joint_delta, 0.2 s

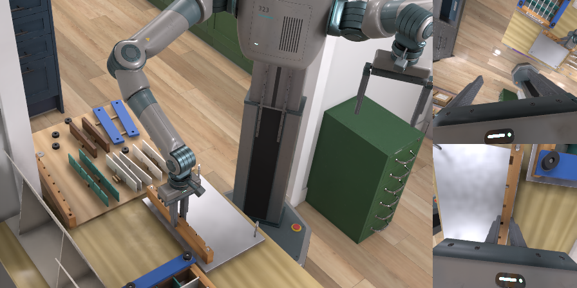R joints 82 24 -118 82 87 -58 7, 636 -154 925, -1 0 -100, 81 -59 -1, 23. L joints 138 48 -120 92 -59 97 -143, 577 359 1454, 0 0 -100, 0 -100 0, 128. Torso joints 924. Base. Camera 1837 224 2320, -74 -17 -65, -28 96 7

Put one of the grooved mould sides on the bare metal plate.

R487495495486494513498477 L500501500502499499501500 T501 B500500500
